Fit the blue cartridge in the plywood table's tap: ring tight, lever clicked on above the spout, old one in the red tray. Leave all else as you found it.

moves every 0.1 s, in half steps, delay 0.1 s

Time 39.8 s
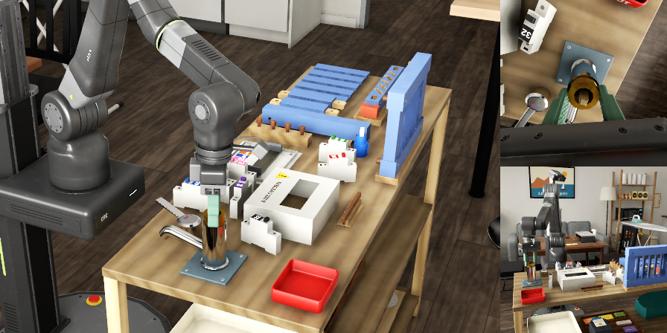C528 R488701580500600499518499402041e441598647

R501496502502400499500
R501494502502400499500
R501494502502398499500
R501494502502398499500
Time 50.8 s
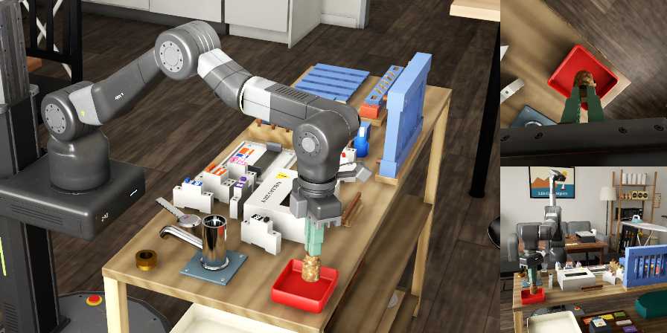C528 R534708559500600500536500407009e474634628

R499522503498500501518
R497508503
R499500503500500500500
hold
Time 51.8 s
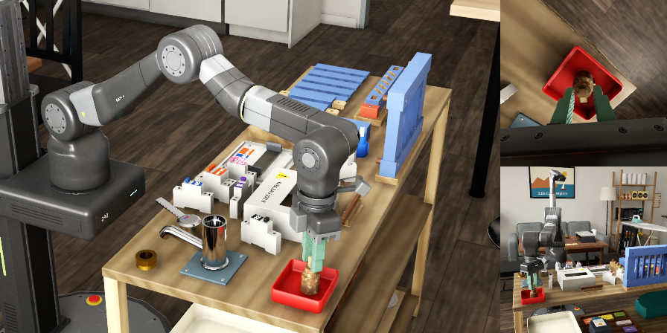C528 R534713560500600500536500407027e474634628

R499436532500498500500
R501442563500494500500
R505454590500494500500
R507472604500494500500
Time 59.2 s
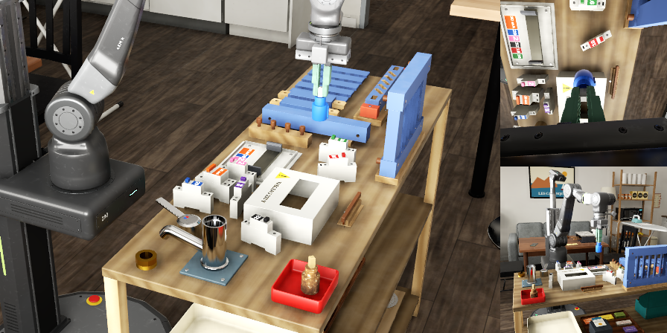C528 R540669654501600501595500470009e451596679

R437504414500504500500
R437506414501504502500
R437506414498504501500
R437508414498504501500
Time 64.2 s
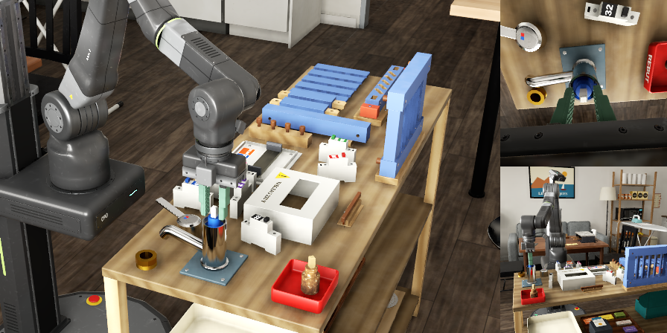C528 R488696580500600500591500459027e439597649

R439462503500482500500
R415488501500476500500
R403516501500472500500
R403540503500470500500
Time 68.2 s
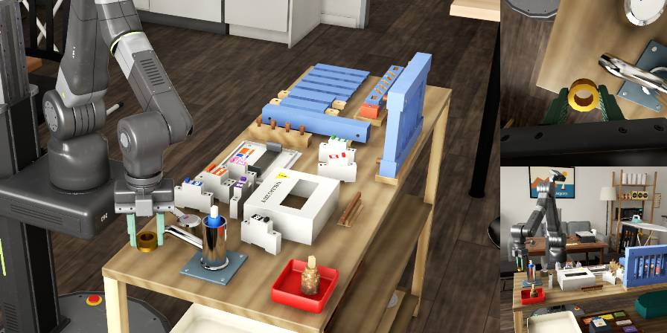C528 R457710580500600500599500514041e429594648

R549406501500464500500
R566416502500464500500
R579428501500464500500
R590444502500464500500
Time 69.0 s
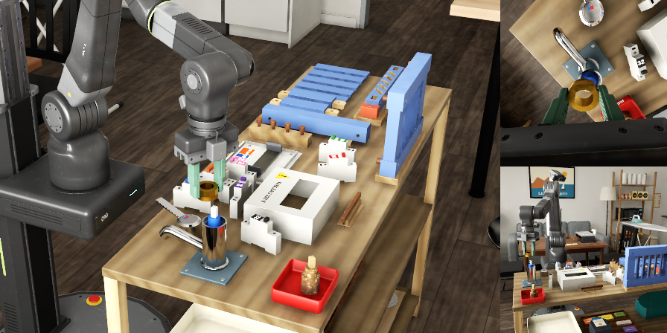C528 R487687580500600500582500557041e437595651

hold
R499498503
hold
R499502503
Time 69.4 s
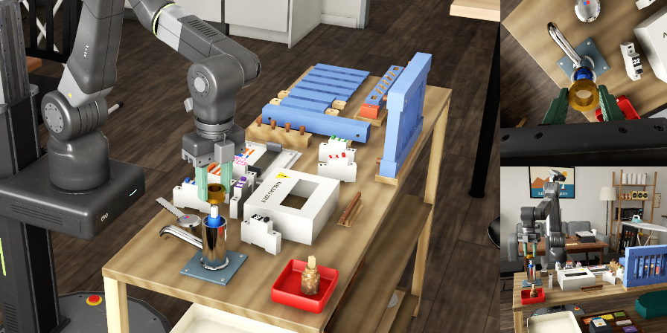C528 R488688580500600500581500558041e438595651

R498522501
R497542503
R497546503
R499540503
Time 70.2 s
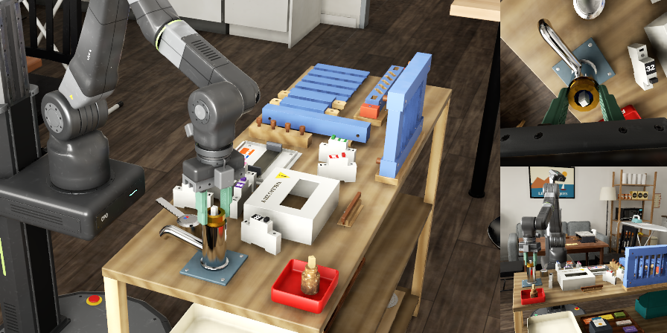C528 R488701580500600499582501558041e441598648

R499500503
R499500503502502499500
hold
R499500503502500499500
R499500503502504499500
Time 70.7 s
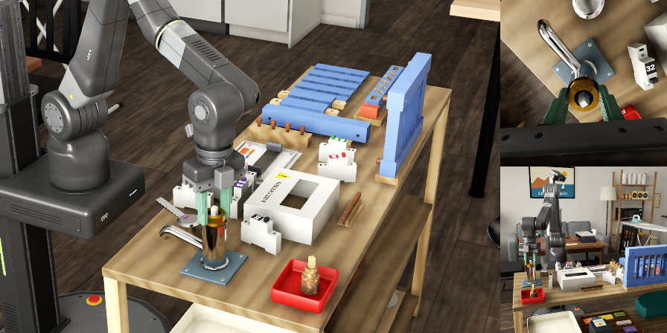C528 R488701580500600499582501557041e441598647

R499500503502524499500
R499500503502548499500
R499500503502574499500
R499500503502594499500
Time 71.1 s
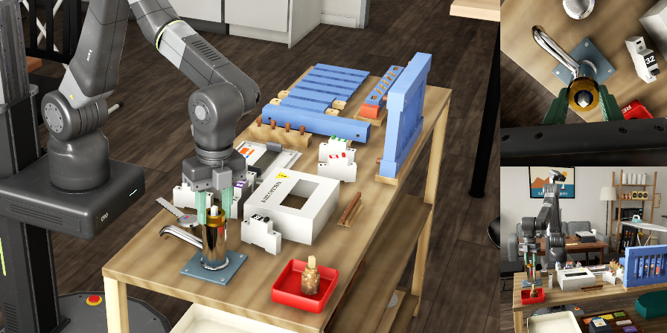C528 R488701580500600499594501535041e441598647

R499500503501602497500
R499500503501604497500
R497500503499604498500
R497500503499604498500
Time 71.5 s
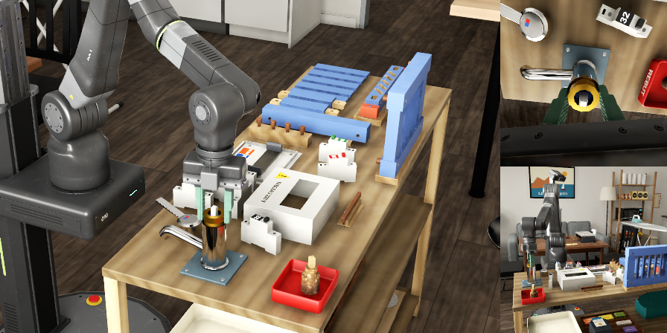C528 R488701580500600500592500461041e442598647

R497500503499604498500
R497500503499604498500
R497500503500604500500
R495500504500604500500
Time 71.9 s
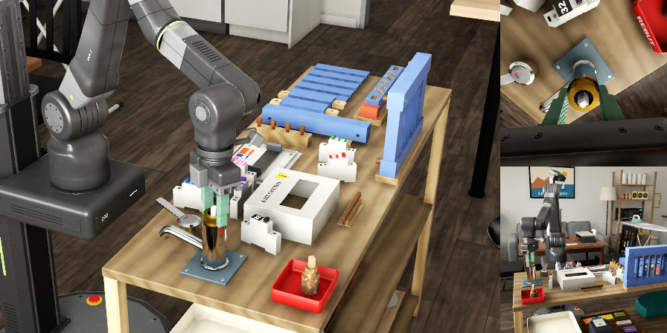C528 R488702580500600500538500407041e442598647

R495500504500604500500
R495500504500604500500
R495500504500604500500
R496500506500604500500
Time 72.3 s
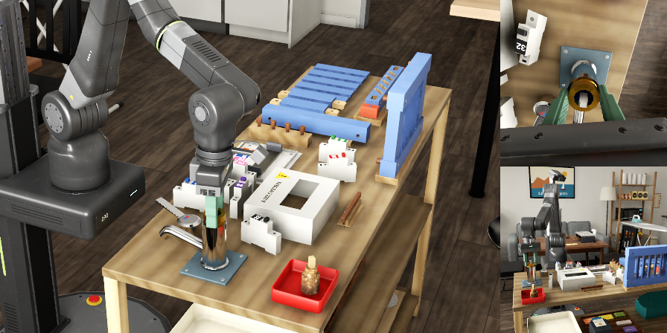C528 R488702580500600500462500408041e441598647

R496500506500604500500
R496500506500604500500
R496500506501606502500
R496500506501606502500
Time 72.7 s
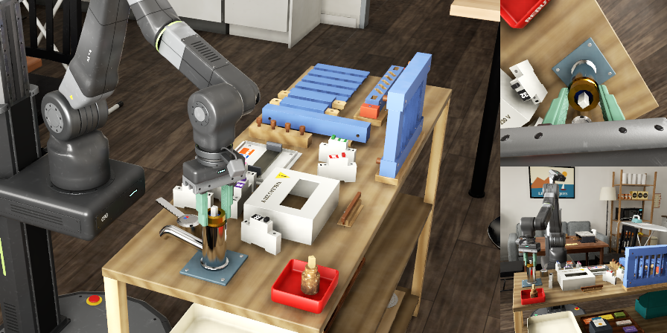C528 R488702580501600500408501461041e441598647

R496500506501604502500
R496500508501602502500
R498502507501604502500
R498502507501604502500
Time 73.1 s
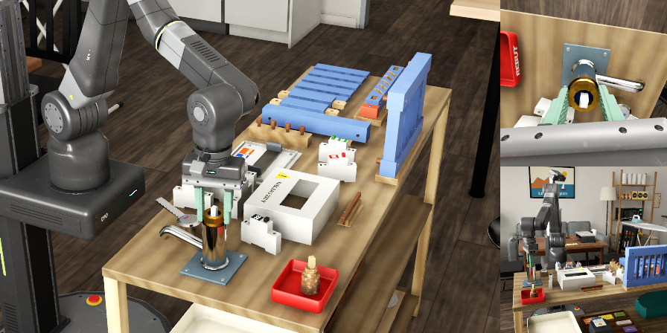C528 R488702580501600500407501538041e441598647

R498502507501604502500
R498502507503604501500
R498502507503604501500
R500502506503604501500
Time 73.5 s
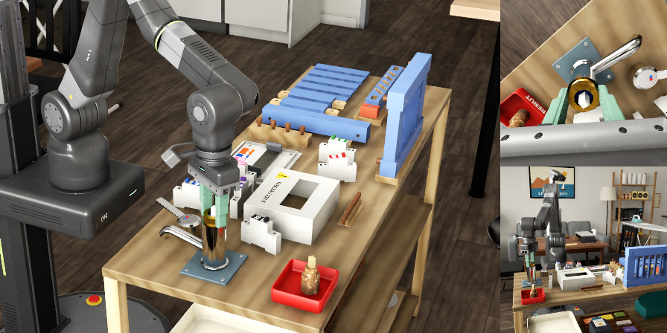C528 R488702580500600499461501592041e441598647

R499502504503604501500
R499502504502600499500
R499502504502584499500
R499502504502564499500
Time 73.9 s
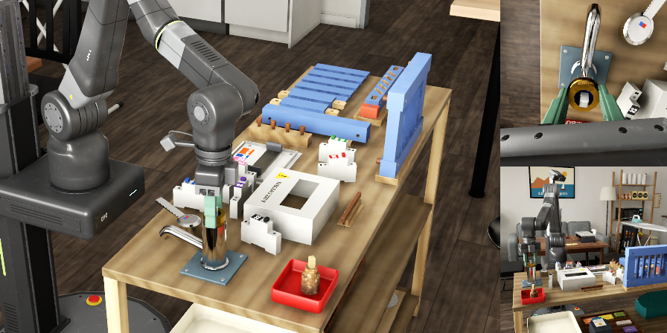C528 R488702580500600499534501594041e441598647

R499500504502536499500
hold
hold
R499502504502500499510
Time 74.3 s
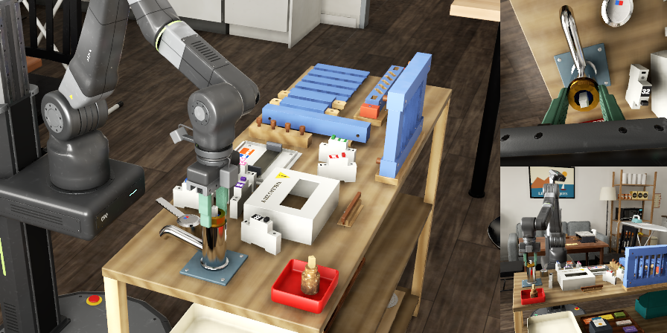C528 R488702580500600499555501584041e441598647

hold
hold
hold
hold
hold
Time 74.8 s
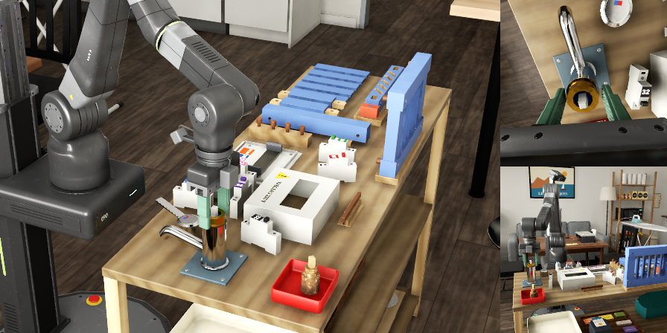C528 R488702581500600500555500584051e442598647

R498498501500494500500
R498498501500474500500
R499498503500450500500
R499496503500424500500
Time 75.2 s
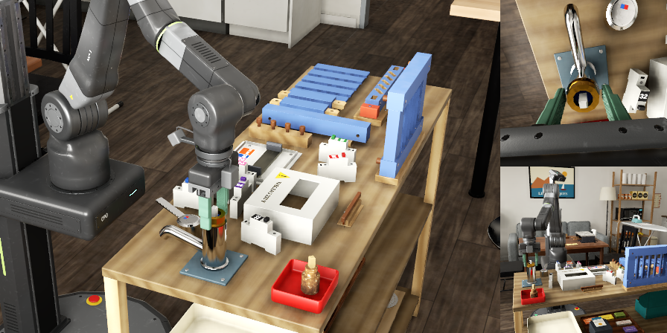C528 R488702580500600500537500593051e442599647

R499496503500404500500
R498498501499396498500
R499498503499394498500
R499498503500394500500
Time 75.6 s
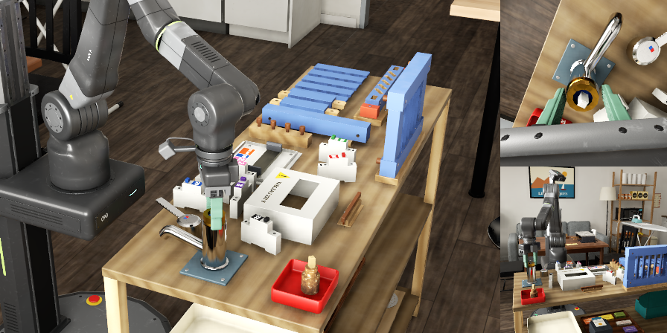C528 R488702580500600500464500593051e441598647

R501498502500394500500
R500498500500394500500
R498498501500394500500
R497498503500394500500
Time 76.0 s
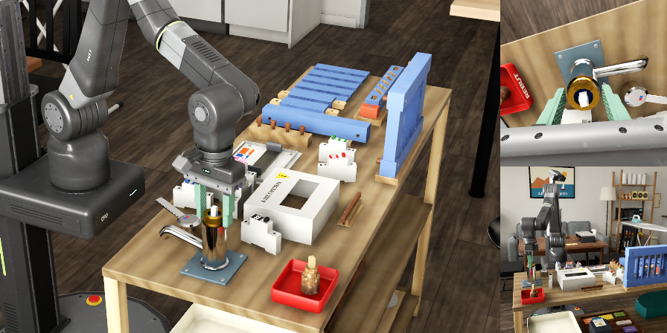C528 R488702580500600500408500539051e442598647

R499498503500394500500
R499498503500394500500
R498498501500394500500
R498496501500394500500
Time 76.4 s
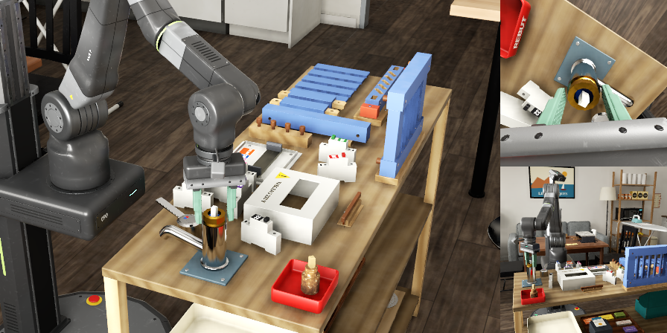C528 R488702580500600500408500462051e441598647

R499496503500394500500
R499498503500392500500
R499498503500392500500
R498498501500394500500
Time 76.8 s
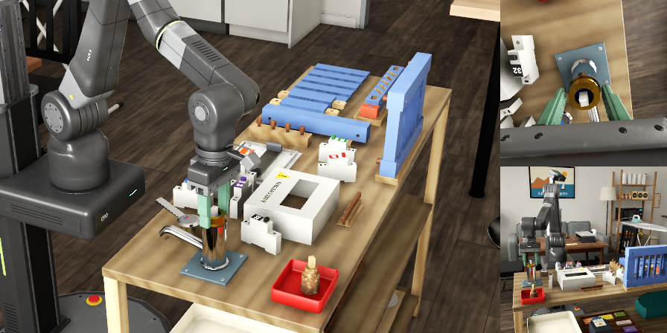C528 R488702580500600500464500407051e441598647

R499498503500394500500
R499498503499394498500
R499498503499394498500
R498498501500394500500
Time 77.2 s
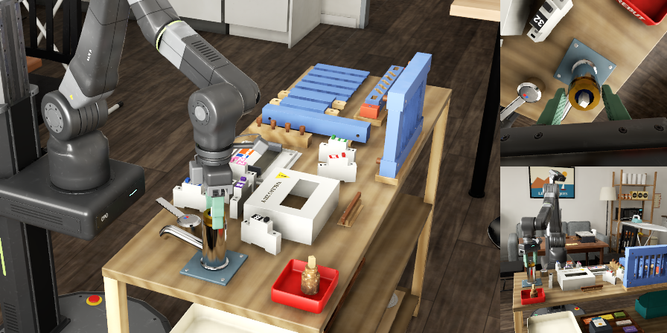C528 R488701580500600500541500409051e441598647

R500498500500394500500
R499498503500394500500
R499496503500398500500
R499496503500414500500
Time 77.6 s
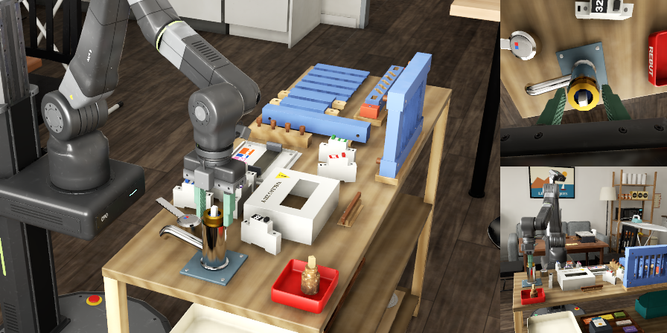C528 R488701580500600500594500465051e441598647

R498498501500434500500
R499500503499464498500
hold
hold
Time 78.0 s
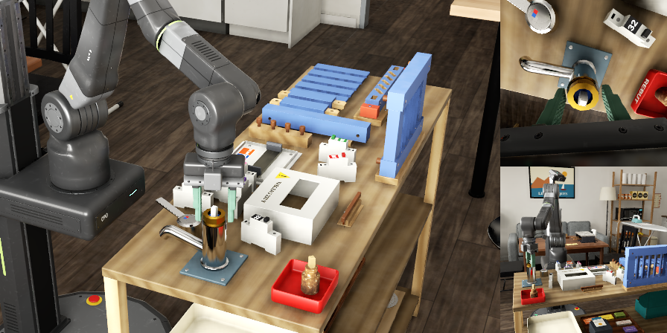C528 R488701580500600500600500495051e441598647

R498498501500500500460
R498498501500500500460
R499498503500500500460
R499498503
R499498503500500500490
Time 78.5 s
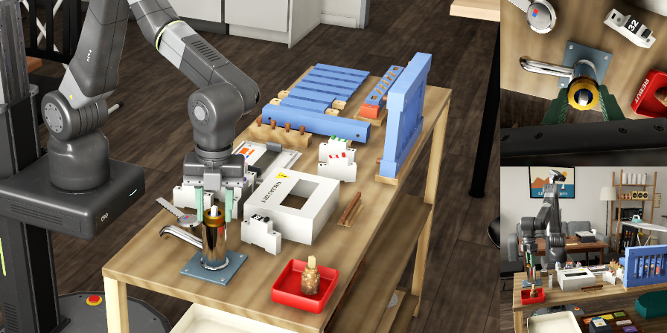C528 R488701580500600500600500495041e441598647

R499498503500500500490
R499498503500504500490
R499498503500524500500
R499498503500550500500
R499498503500578500500
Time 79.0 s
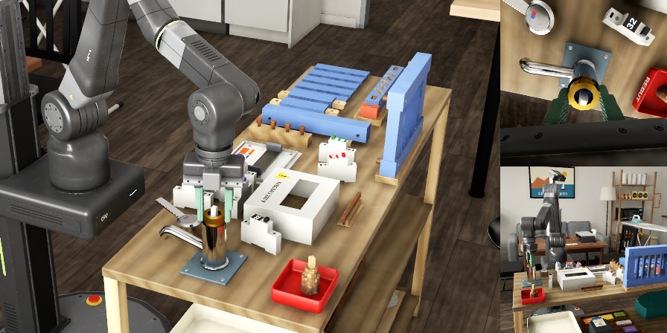C528 R488701580500600500598500483041e441598647

R499498503500596500500
R499498503500604500500
R499498503501606502500
R499498503501606502500
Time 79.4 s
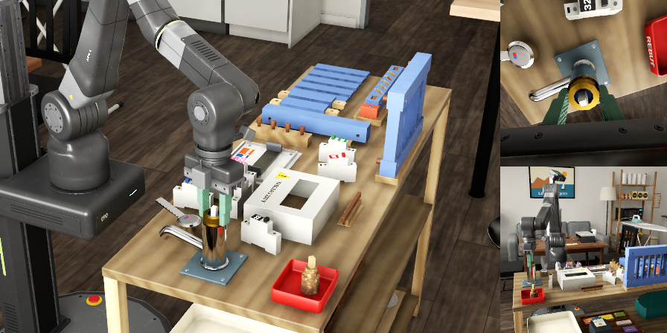C528 R488701580501600500563500422041e441598647

R499498503501606502500
R499498503501606502500
R499498503501606502500
R499498503501606502500
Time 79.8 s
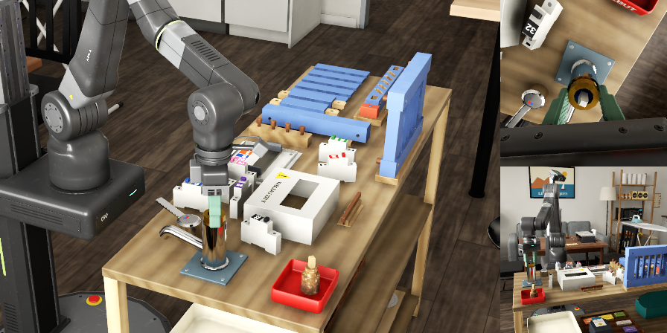C528 R488701580500600500488500401041e441598647

R499498503501608502500
R499498503500608500500
R499498503500606500500
R499498503502606499500
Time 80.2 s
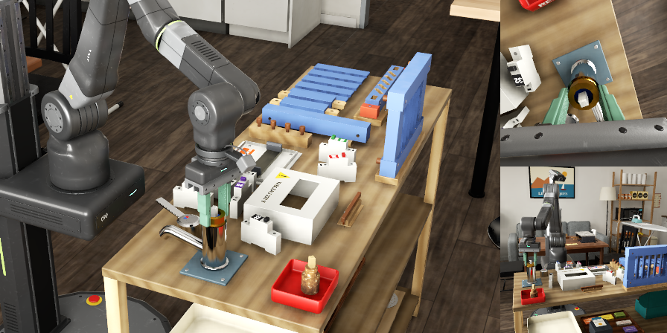C528 R488701580500600500420500439041e441598647

R499498503502606499500
R499498503500606500500
R499498503500606500500
R499498504502608499500
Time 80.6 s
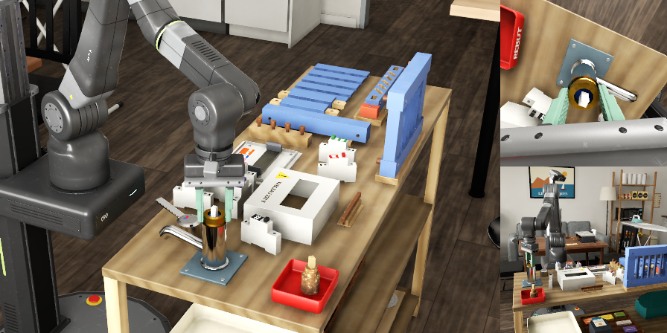C528 R488702580500600500401500514041e441598647

R499498504500608500500
R499498503500606500500
R499498503500606500500
R499498503500606500500
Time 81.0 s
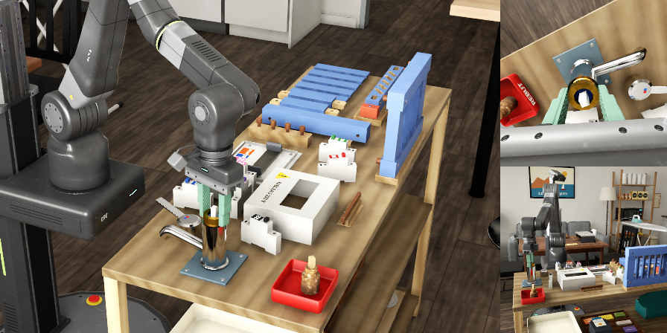C528 R488702580500600500442500581041e441598647

R499498503500606500500
R499498503500606500500
R499498503500604500500
R499498503500588500500
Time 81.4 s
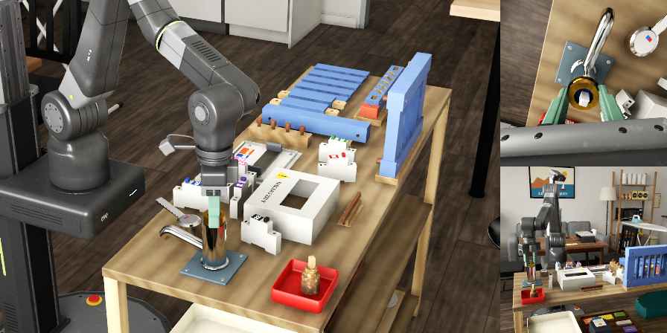C528 R488702580500600500517500599041e442598647

R499498503500564500500
R501498502500534500500
R499498503500512500500
hold
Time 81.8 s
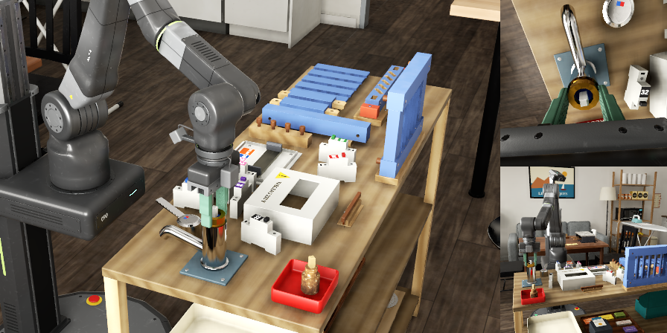C528 R488702580500600500554500584041e442598647

hold
R499498503500500500510
hold
hold
hold
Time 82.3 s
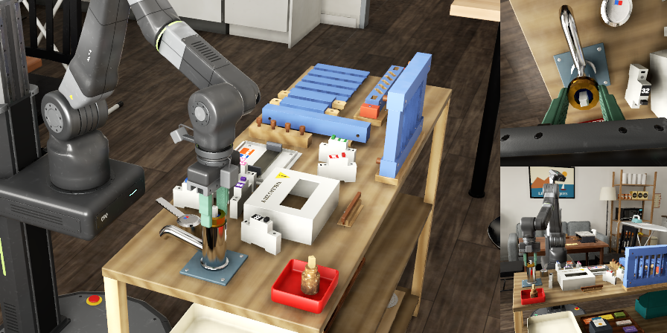C528 R488702580500600500554500584051e442598647

R499498503500496500500
R499498503500476500500
R499498503500450500500
R499498503499422498500
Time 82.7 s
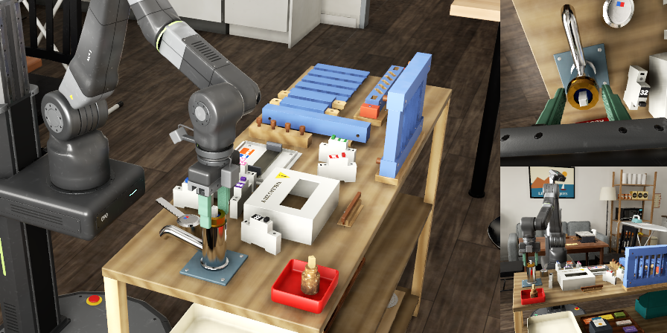C528 R488702580500600500543500590051e442598647

R499498503499404498500
R498498501500396500500
R498498501500394500500
R499498503500394500500
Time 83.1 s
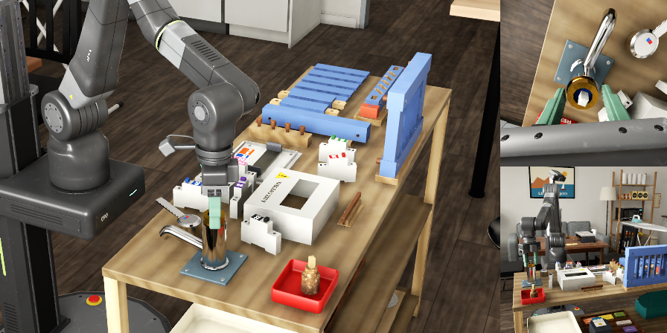C528 R488702580500600500473500596051e442598647

R499498503500394500500
R499498503500394500500
R498498501500394500500
R498498501500394500500
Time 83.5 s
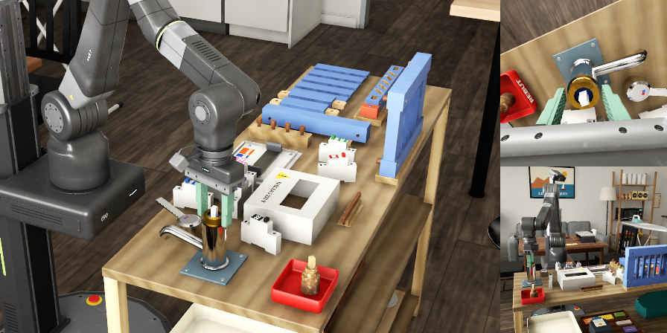C528 R488701580500600500412500548051e442598647

R499498503500394500500
R499498503500394500500
R499498503500394500500
R499498503500394500500
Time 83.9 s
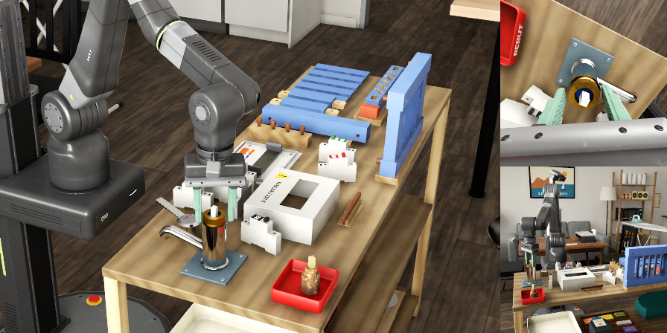C528 R488701580500600500404500471051e442598647

R499498503500392500500
R498498501502392499500
R498498501502394499500
R499498503499394498500
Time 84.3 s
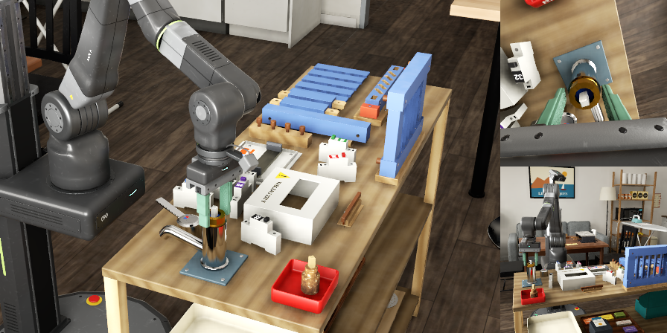C528 R488701580500600501455500411051e442599647

R499498503499394498500
R499498503500394500500
R498500501500394500500
R499498503500394500500
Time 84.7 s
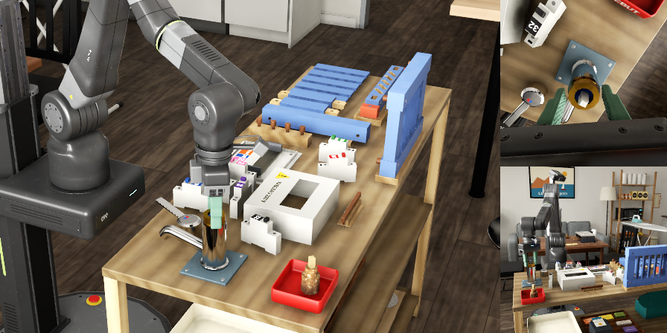C528 R488701580500600501532501405051e442599647

R497498503499394498500
R499498503499394498500
R498498501500396500500
R498498501500414500500
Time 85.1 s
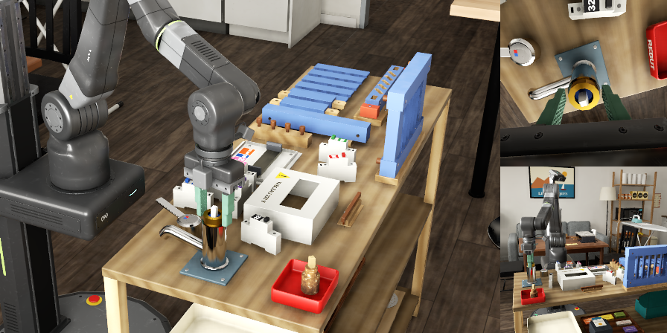C528 R488701580500600501590500457051e442598647

R499498503499436498500
R499498503499464498500
hold
hold
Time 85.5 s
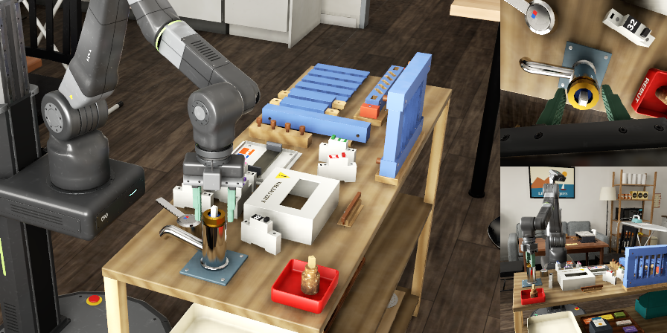C528 R488701580500600501600500495051e441598647

R499498503498500501460
R499498503498500501460
R499498503500500500460
hold
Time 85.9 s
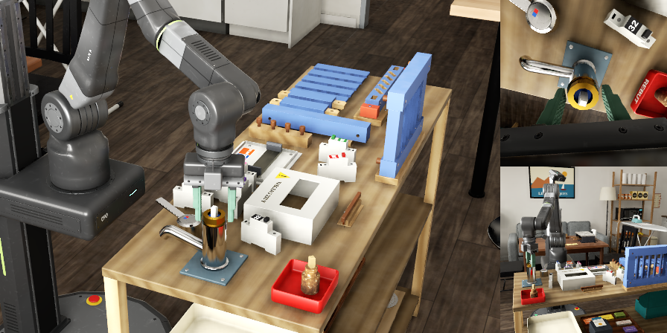C528 R488701580500600500600500495051e441598647

R498498501500500500460
R501498502500500500490
R499498503500504500490
R499498503500526500490
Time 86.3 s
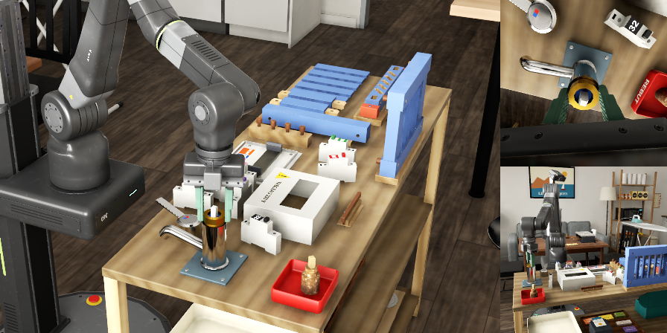C528 R488701580500600500600500494041e441598647

R499498503500550500500
R498498501500576500500
R498498501500596500500
R499498503500604500500
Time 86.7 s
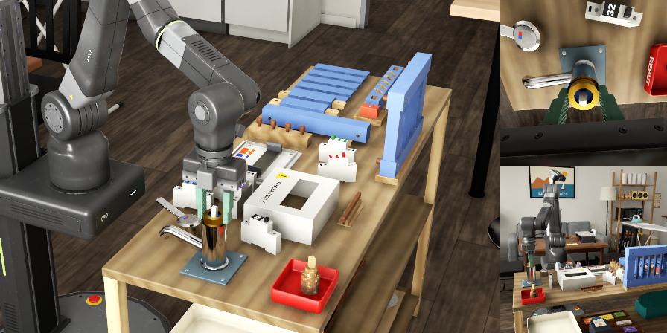C528 R488701580500600500583500444041e441598647

R499498503500606500500
R499498503500608500500
R499498503500608500500
R499498503500606500500
